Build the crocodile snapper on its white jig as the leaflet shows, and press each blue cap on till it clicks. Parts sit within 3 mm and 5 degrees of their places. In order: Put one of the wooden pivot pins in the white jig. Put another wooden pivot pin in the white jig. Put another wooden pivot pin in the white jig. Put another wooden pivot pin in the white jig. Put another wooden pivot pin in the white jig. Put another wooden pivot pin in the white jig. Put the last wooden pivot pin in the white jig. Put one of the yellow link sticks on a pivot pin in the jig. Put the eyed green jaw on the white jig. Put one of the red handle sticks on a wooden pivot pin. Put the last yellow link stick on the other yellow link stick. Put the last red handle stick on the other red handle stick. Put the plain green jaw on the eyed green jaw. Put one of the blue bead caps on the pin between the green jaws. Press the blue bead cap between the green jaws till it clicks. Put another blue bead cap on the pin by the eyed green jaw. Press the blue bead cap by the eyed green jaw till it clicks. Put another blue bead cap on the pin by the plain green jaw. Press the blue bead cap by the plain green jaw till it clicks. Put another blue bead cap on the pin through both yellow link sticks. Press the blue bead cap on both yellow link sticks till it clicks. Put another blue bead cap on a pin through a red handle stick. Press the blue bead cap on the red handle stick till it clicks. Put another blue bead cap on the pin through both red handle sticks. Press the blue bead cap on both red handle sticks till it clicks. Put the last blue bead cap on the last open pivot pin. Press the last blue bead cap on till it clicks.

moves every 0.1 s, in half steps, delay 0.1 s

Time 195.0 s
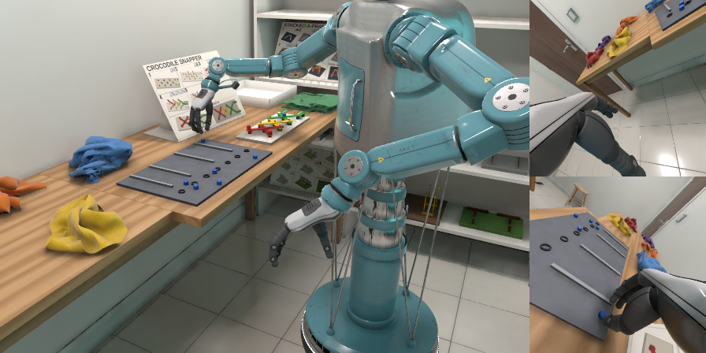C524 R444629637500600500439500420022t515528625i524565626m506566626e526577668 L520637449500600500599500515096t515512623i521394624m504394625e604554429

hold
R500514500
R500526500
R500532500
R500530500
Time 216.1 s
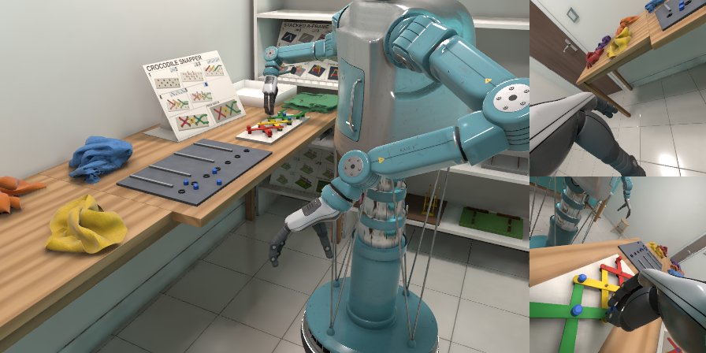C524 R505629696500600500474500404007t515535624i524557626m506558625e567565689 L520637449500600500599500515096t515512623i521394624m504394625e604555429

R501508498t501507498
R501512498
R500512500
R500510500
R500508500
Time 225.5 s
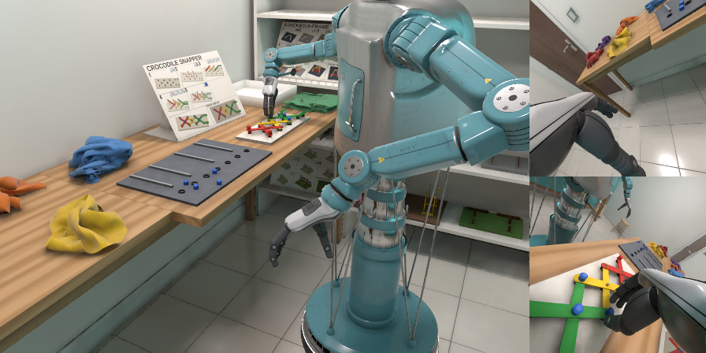C524 R504628695500600500474500403022t515529624i524565625m506567625e568564689 L520637449500600500599500515096t515512623i521394624m504394625e604555429

R474468425500490500500
R469478405500486500500e490492502
R465486394500484500500e476488504
R464492391497482500500e465486505
R463498390497480500500
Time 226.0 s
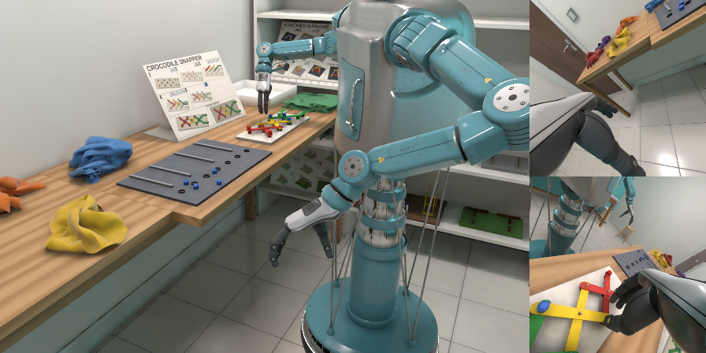C524 R498622676500600501484501401022t515528625i524565625m506566626e566562690 L520637450500600500599500515096t515512623i521394624m504394625e604554429

R461500389497480500500
R462500392499480502500
R463500396499480502500
R463500396499480502500
R463500390497478500500
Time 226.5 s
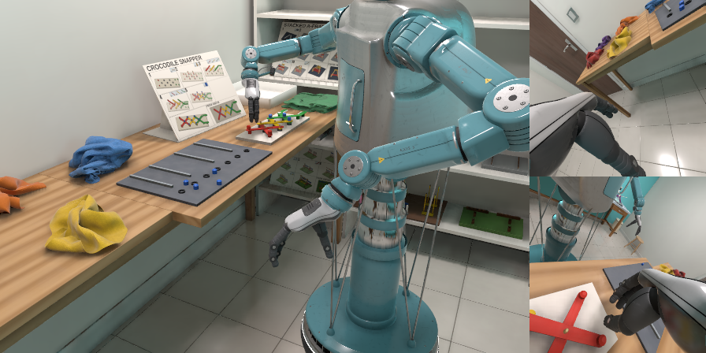C524 R487622645501600501504501400022t515528625i524565625m506566626e548565687 L520637449500600500599500515096t515512623i521394624m504394625e604555429

R463500387499478502500
R460500388499478502500
R461498389500478500500
R463498390500478500500
R463500390499480502500
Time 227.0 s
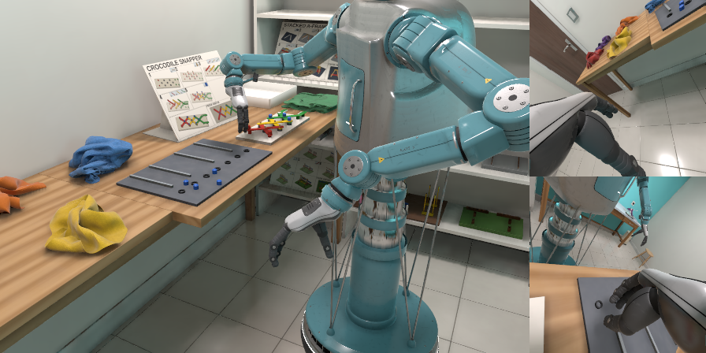C524 R477622616501600500524500403022t515528625i524565625m506566626e528579668 L520637449500600500599500515096t515512623i521394624m504394625e604555429

R463500390499480502500
R463500390499480502500
R463502390500480500500
R465508394500482500500
R467512401499486502500
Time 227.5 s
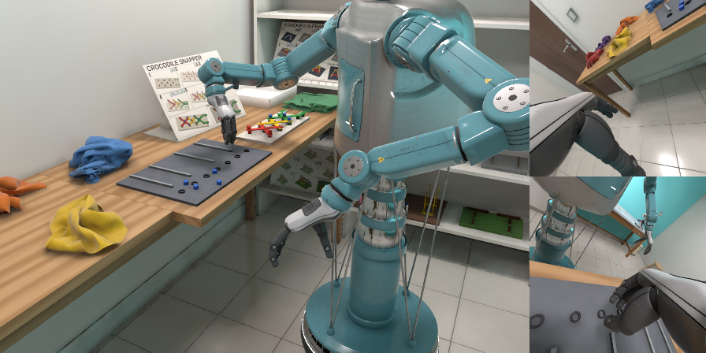C524 R468622587501600500541500409022t515528625i524565625m506566626e511582643 L520637449500600500599500515096t515512623i521394624m504394625e604555429

R471516415499488502500
R475520429500490503500
R483524451
R491526470499496502500
R496518486
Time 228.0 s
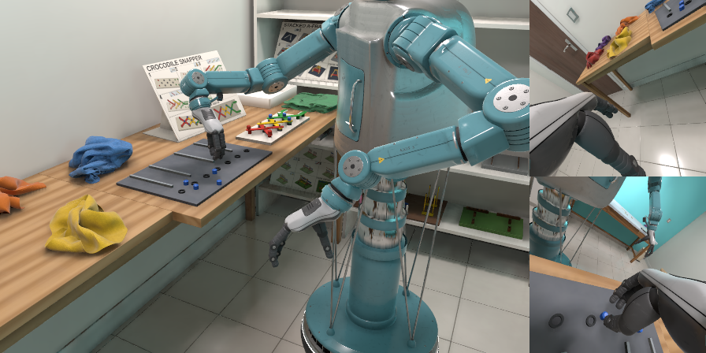C524 R462628568500600500549500413022t515528625i524565625m506566626e504580626 L520637449500600500599500515096t515512623i521394624m504394625e604555429

R498506496500500500500
hold
R500500500
hold
hold
R500512500
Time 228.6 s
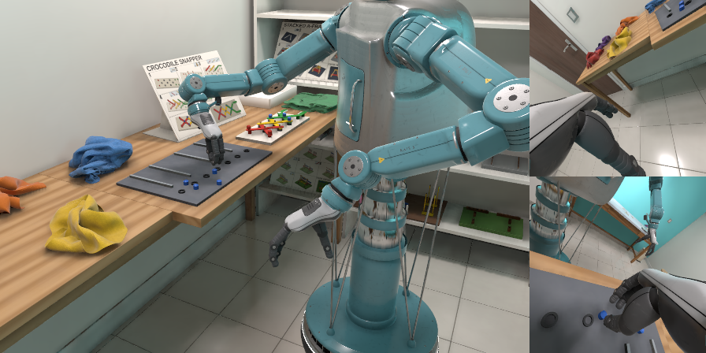C524 R461629567500600500550500413022t515528625i524565625m506566626e504580625 L520637449500600500599500515096t515512623i521394624m504394625e604555429

R500524500
R500532500
R500532500
R500526500
R500518500
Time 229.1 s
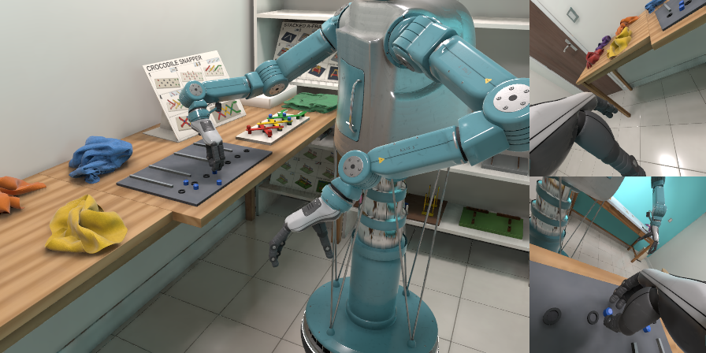C524 R461635567500600500550500413022t515528625i524565625m506566626e505581623 L520637449500600500599500515096t515512623i521394624m504394625e604555429

R500510500
hold
hold
hold
Rt500505500i500495500m500494500
hold
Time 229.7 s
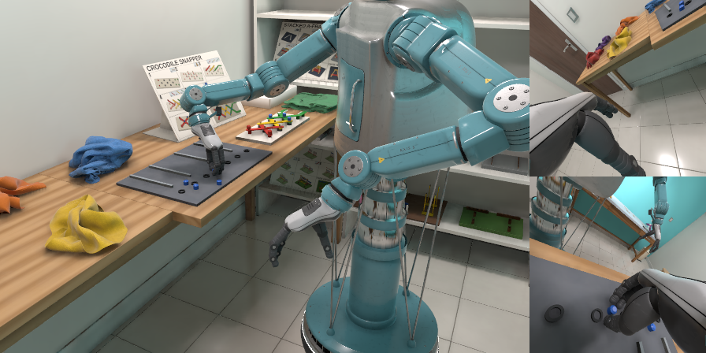C524 R461637567500600500550500413019t515529625i524564626m506564626e505582623 L520637449500600500599500515096t515512623i521394624m504394625e604555429

Rt500505500i500494500m500494500
Rt500505500i500494500m500494500
Rt500505500i500494500m500494500
Rt500500499m500499500
R500500500t500505498i499498499m500498498
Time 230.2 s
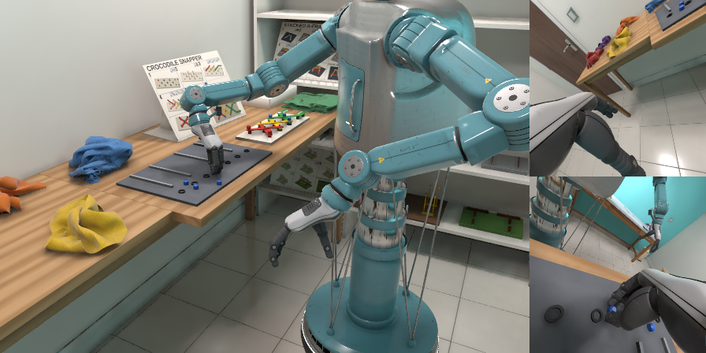C524 R461637567500600500550500413008t515534625i525557626m506557627e505582623 L520637449500600500599500515096t515512623i521394624m504394625e604555429

Rt501509497i499497498m500496497
R500492500t501510497
R500480500
R505466507i499496499
R513454516
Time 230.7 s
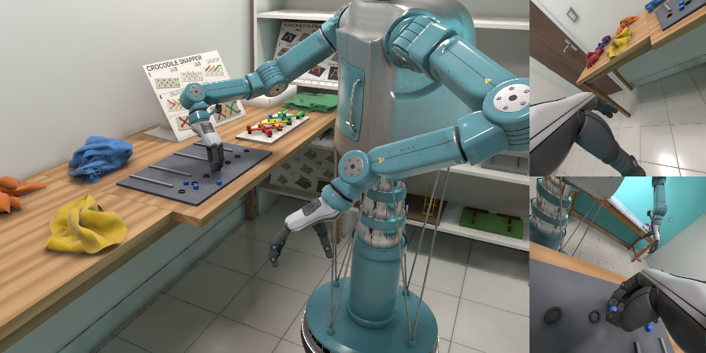C524 R461633567500600500550500413006t515535624i524557625m506557625e505581625 L520637449500600500599500515096t515512623i521394624m504394625e604555429

R527452537500502500500
R543456561
R555468578500504500500
R562480586
R564490590500504497500
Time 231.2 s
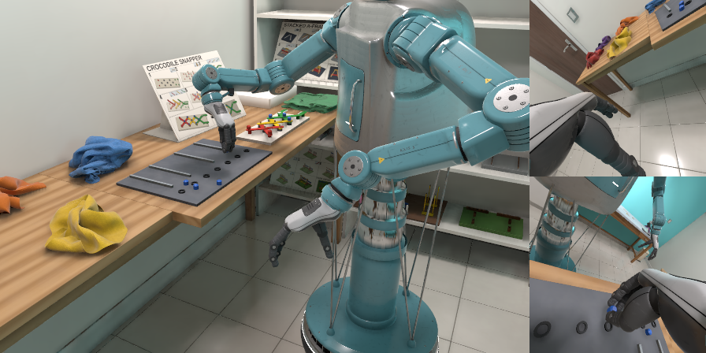C524 R473624583499600500547501412006t515535624i524557626m506557625e514585645 L520637450500600500599500515096t515512623i521394624m504394625e604555429

R563496594500504497500
R561500596500504497500
R558500596498504499500
R554500598500506500500
R550500600501506498500
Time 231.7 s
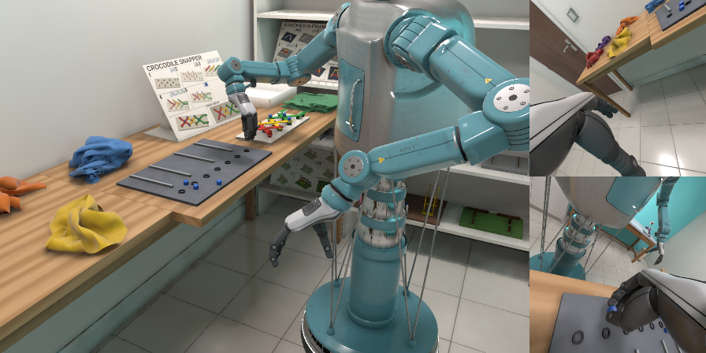C524 R488623608499600500543500410006t515535624i524557626m506557625e532581670 L520637449500600500599500515096t515512623i521394624m504394625e604555429

R546502602
R542502604500504497500e563430572
R538500605500506500500
R535500606500506500500
R530500599
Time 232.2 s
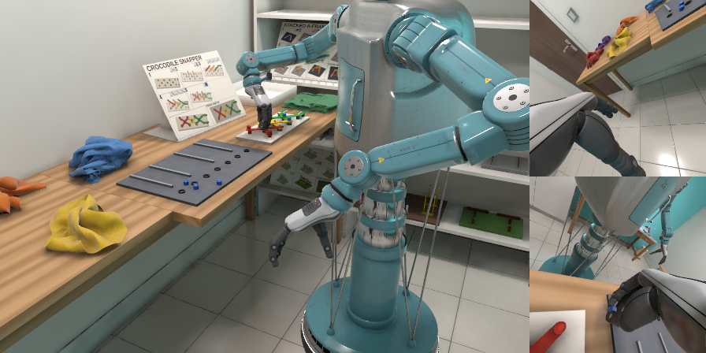C524 R498623633499600500539500408006t515535624i524557626m506557625e545567685 L520637450500600500599500515096t515512623i521394624m504394625e604554429

R523500586501502498500
R519500572501502498500e492384519
R518502574e464354507
R517502593500504500500
R518504605500506500500
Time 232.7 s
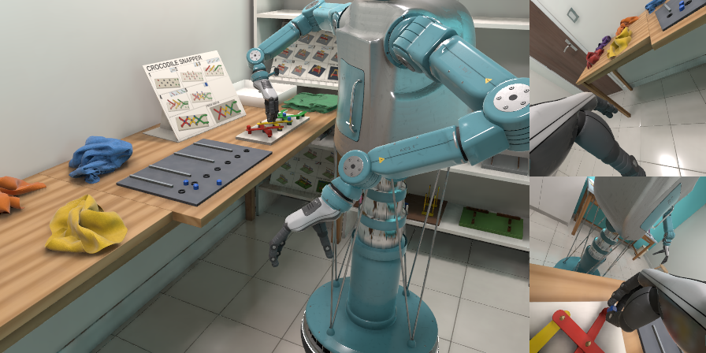C524 R505624657500600500537500407006t515536624i524557626m506557625e545532691 L520637449500600500599500515096t515512623i521394624m504394625e604555429

R518504605500506500500
R517510593
R512514577
R509518556
R506524533503502500500
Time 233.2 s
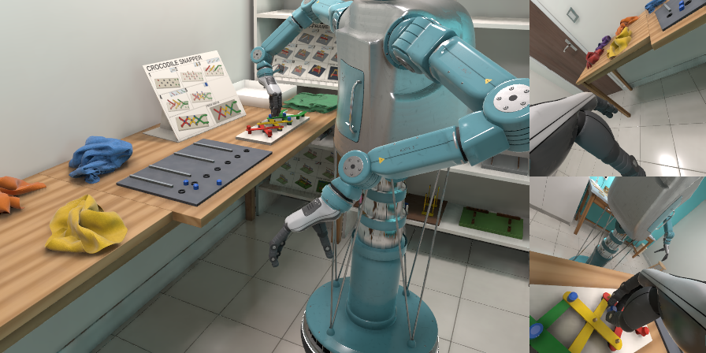C524 R508626680500600499534499406006t515536624i524557626m506557625e547531692 L520637449500600500599500515096t515512623i521394624m504394625e604555429

R503522515
R502512504
hold
Rt501507498i498495498
hold
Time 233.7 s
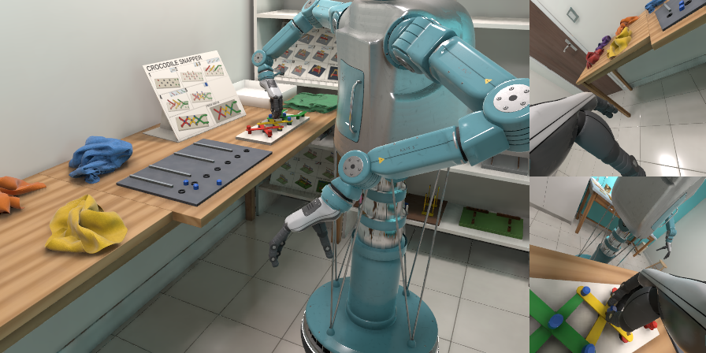C524 R509629682500600500533500406006t515535624i524557626m506557625e547534692 L520637449500600500599500515096t515512623i521394624m504394625e604555429

hold
R500502500
R500506500
R500510500497500500500
R500512500
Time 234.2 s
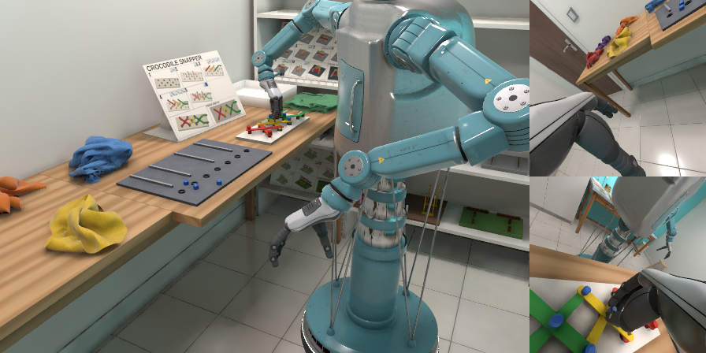C524 R509630682500600500534500406006t516535624i523557625m506557625e548536692 L520637449500600500599500515096t515512623i521394624m504394625e604555429

R500512500
R499510502
hold
hold
hold
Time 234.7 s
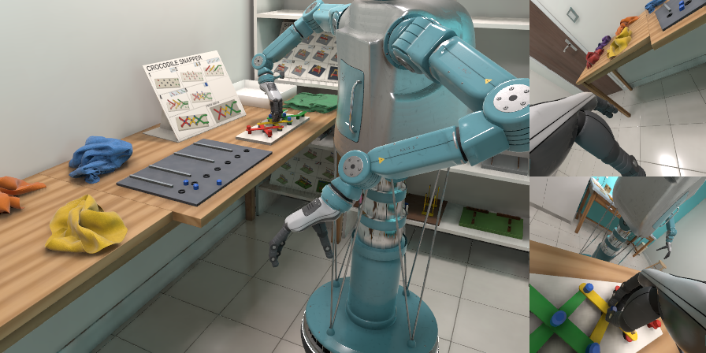C524 R509632682500600499533499406006t516535624i523557625m506557625e548539692 L520637449500600500599500515096t515512623i521394624m504394625e604555429

Rt500504499i500497499m500498499
Rt500501500i500499500m500499500
Rt500499500i500501500m500501500
Rt500499500i499502500m500502500
Rt500498500i500503500m500503500
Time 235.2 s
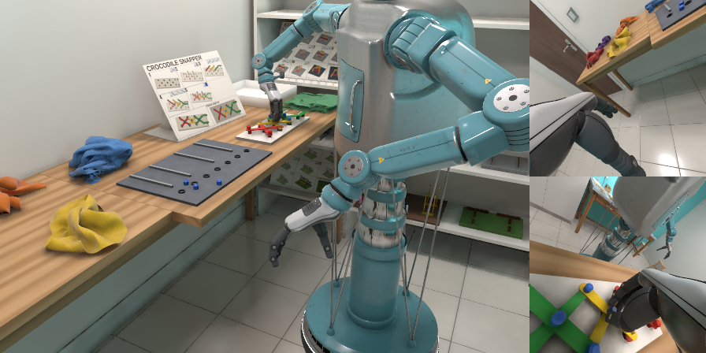C524 R509632682500600499533499406009t515534624i524558626m506558625e548539692 L520637449500600500599500515096t515512623i521394624m504394625e604555429

Ri500502500
hold
Ri500502500m500502500
R500496500i500501500
R500490500503500500500
R500488500
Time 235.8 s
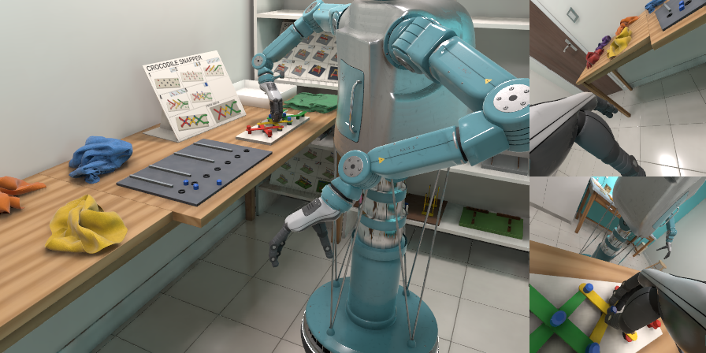C524 R509631682500600499534499406014t515532624i524562626m506562626e548537692 L520637450500600500599500515096t515512623i521394624m504394625e604555429

hold
hold
hold
Rt500505500i500494500m500495500
hold
Rt500505500i500493500m500494500
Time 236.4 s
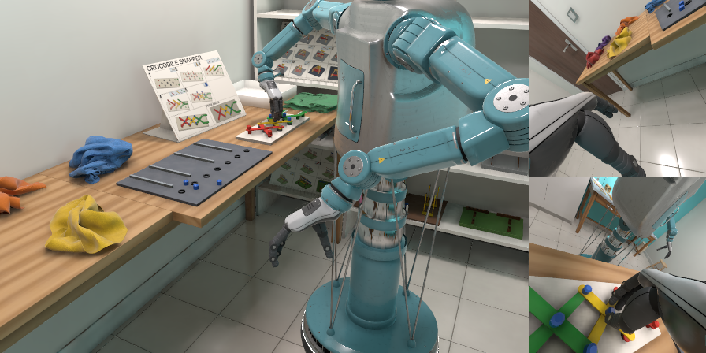C524 R509630682500600500533500406009t515534624i524559626m506559626e548536692 L520637449500600500599500515096t515512623i521394624m504394625e604555429

Rt500505500i500493500m500494500
Rt500501500i500495500m500499500
Rt500507498i499496498m500497498
R500506500t500507497i499498498
R500512500t501510497i499496498m500494498
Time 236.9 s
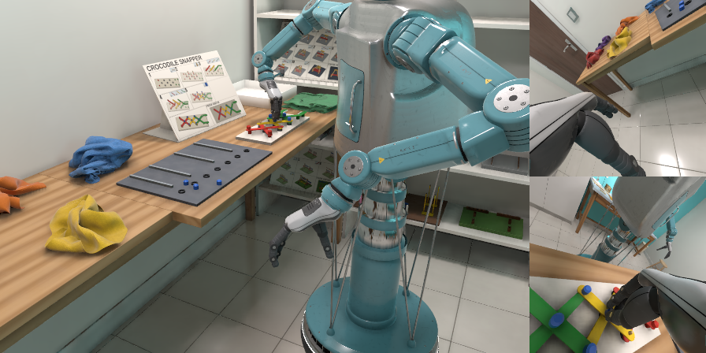C524 R509630682500600500534500406001t515537625i524552626m506556626e548536692 L520637449500600500599500515096t515512623i521394624m504394625e604555429

R500520500497500500500
R502526501
R502528501500500500500i499496499
R502528501
hold
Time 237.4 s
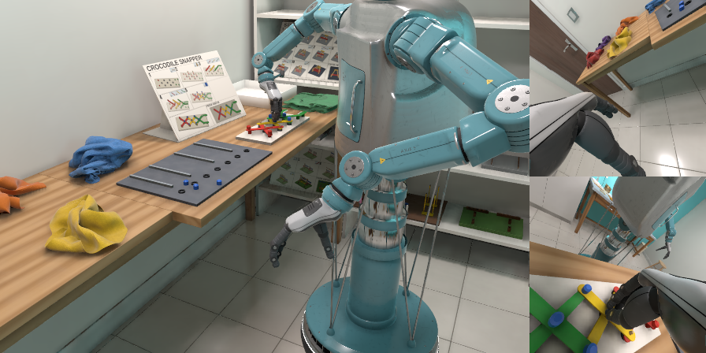C524 R508631682500600499533499406001t516538624i524552625m507556626e548539692 L521637449500600500599500515096t515512623i521394624m504394625e604555429

hold
R502514501t500505499i499498499m500497499
R502502501t500501500i499500500m500499500
R502500501t500499500i500501500m500501500
R500502500t500498500i500502500m500502500
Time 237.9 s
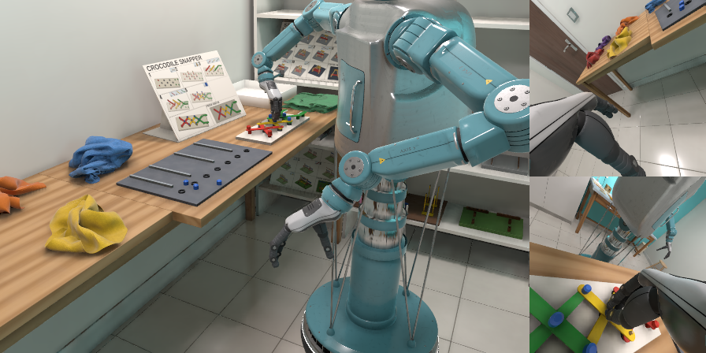C524 R508630682500600500534500406001t515537625i524552626m507556626e548536692 L520637449500600500599500515096t515512623i521394624m504394625e604555429

R500508500t500497500i500502500m500503500
R500512500t500497500i500503500m500503500
R499512502t500493500i501512501m500506500
Rt500494500i501512500m500505499
Ri500508499
